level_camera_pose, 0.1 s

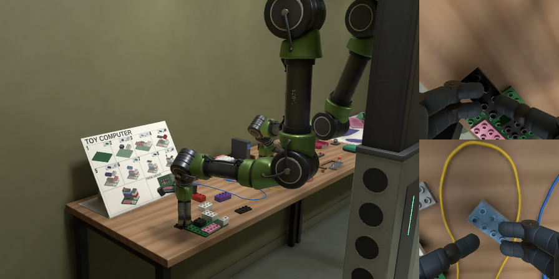R 259 629 1805, 0 100 0, -65 0 -76, 20, tips 0 -19 129, 12 18 131, -12 18 131. L -71 632 1314, 0 100 -1, -12 0 99, 11, tips 0 14 128, 12 -14 130, -12 -14 130. Base. Camera 672, 1 26 97, 100 -2 0
R565657701500600500435500424020t500500500i500500500m500500500 L482658578500600499488500599011t500500500i500500500m500500500 B500500500

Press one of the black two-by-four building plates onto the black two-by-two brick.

L493656590500600500488499599000t500495497i500504498m500504498
